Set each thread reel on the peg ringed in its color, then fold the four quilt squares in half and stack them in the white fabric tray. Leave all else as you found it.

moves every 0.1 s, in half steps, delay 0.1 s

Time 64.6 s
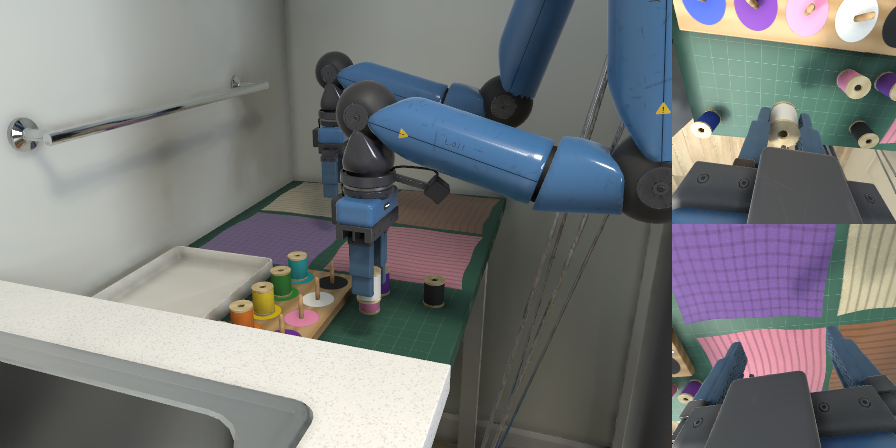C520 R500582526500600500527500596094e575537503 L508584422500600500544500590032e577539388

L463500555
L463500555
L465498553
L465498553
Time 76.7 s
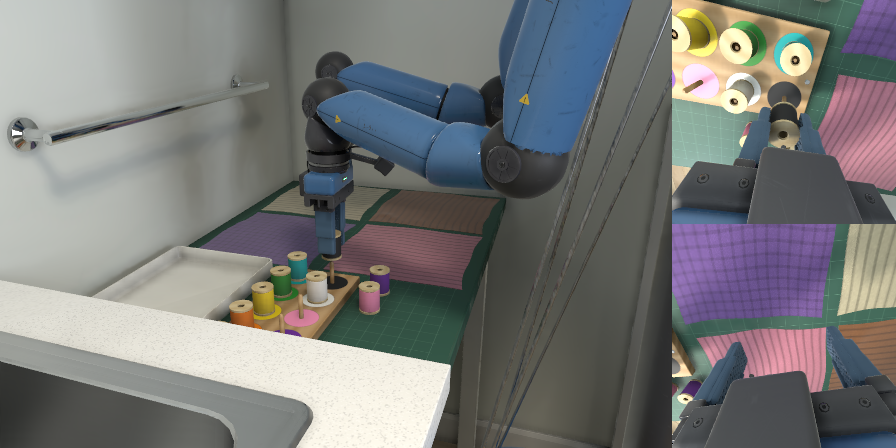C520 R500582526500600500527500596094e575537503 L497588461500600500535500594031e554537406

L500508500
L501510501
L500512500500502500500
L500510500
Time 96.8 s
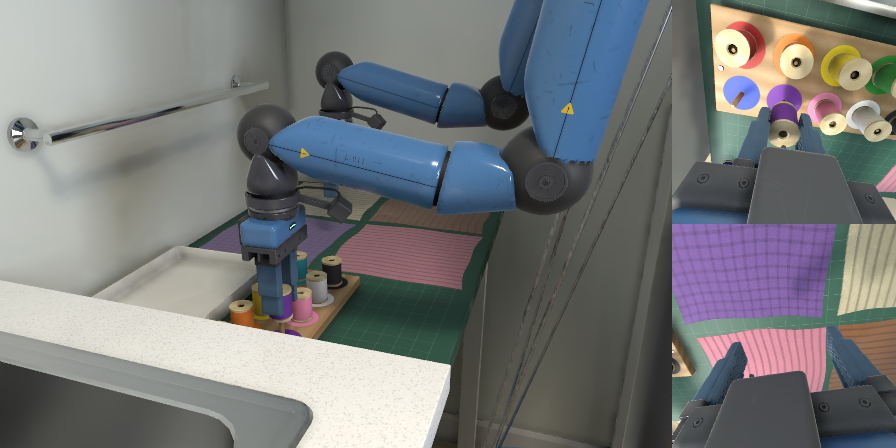C520 R500582526500600500527500596094e575537503 L480591418500600500536500593033e556539396

L500510500
L500510500
L500510500
L500510500
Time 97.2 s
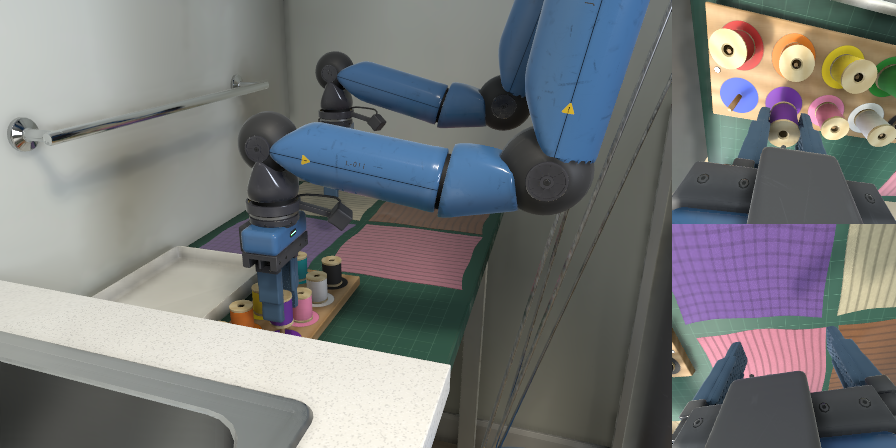C520 R500582526500600500527500596094e575537503 L480593418500600500536500593033e556539396

L500510500
L500508500
L501508499
L501510499
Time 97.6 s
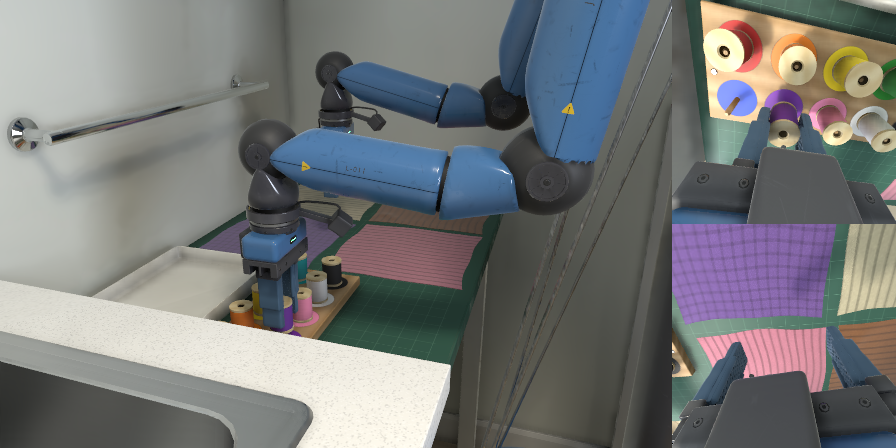C520 R500582526500600500527500596094e575537503 L480595418500600500536500593033e557539396

L500510500
L500510500
L500510500
L500510500
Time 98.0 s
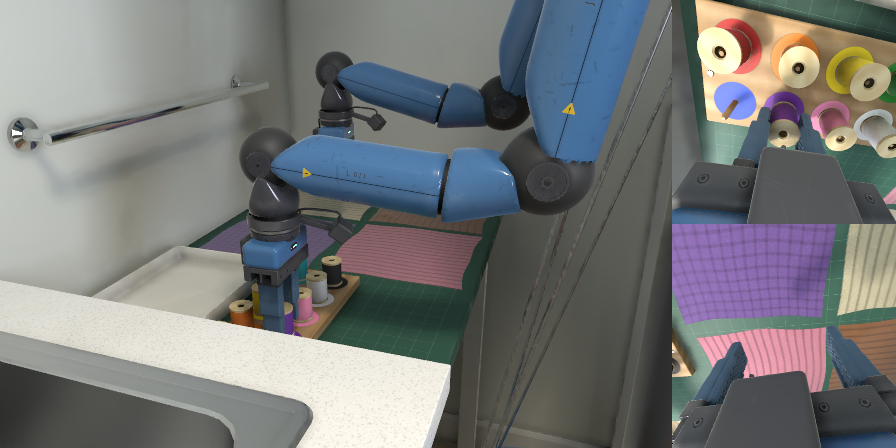C520 R500582526500600500527500596094e575537503 L480598418500600500536500593033e557539396

L500508500
L500504500
L500504500
hold
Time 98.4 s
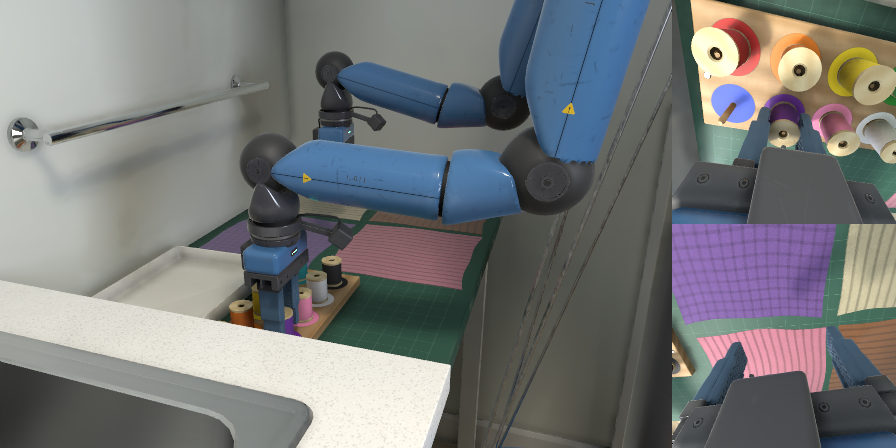C520 R500582526500600500527500596094e575537503 L480599418500600500536500593033e556539396

hold
L500500500
hold
hold
hold
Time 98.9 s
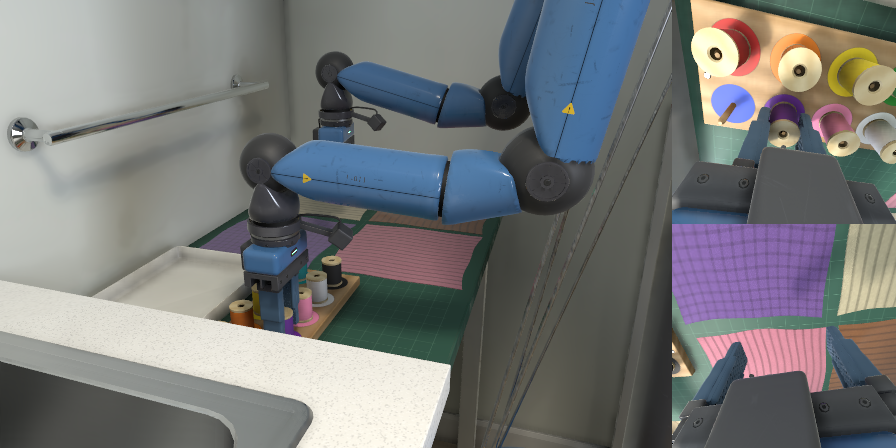C520 R500582526500600500527500596094e575537503 L480599418500600500536500593033e556539396

L500500500500500500513
hold
hold
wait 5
L500490500
